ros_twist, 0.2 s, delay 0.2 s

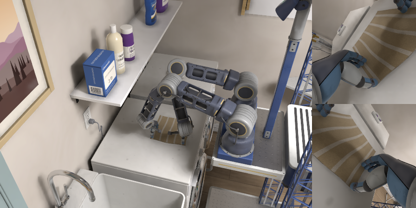R 493 -71 24, 0 0 -100, 8 -100 0, 53, tips 13 7 104, 18 72 105, 3 72 105, -10 73 102. L 679 -69 24, 0 0 -100, 6 100 0, 53, tips 12 -6 105, 18 -72 106, 3 -72 105, -10 -73 102. Camera 259 1223 1377, 23 -73 -64, -96 -29 -1

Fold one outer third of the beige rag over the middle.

right_twist: {linear: {x: 0.000, y: 0.000, z: 0.000}, angular: {x: 0.00, y: 0.00, z: 0.00}}
right_gripper: {position: 0.053}
right_thumb: {thumb_x: 0.000, thumb_y: 0.000, thumb_z: 0.000}
right_index: {index_x: 0.000, index_y: 0.000, index_z: 0.000}
right_middle: {middle_x: 0.000, middle_y: 0.000, middle_z: 0.000}
right_ring: {ring_x: 0.000, ring_y: 0.000, ring_z: 0.000}
left_twist: {linear: {x: 0.000, y: 0.002, z: -0.004}, angular: {x: 0.00, y: 0.00, z: 0.00}}
left_gripper: {position: 0.053}
left_thumb: {thumb_x: 0.000, thumb_y: 0.000, thumb_z: 0.000}
left_index: {index_x: 0.000, index_y: 0.000, index_z: 0.000}
left_middle: {middle_x: 0.000, middle_y: 0.000, middle_z: 0.000}
left_ring: {ring_x: 0.000, ring_y: 0.000, ring_z: 0.000}
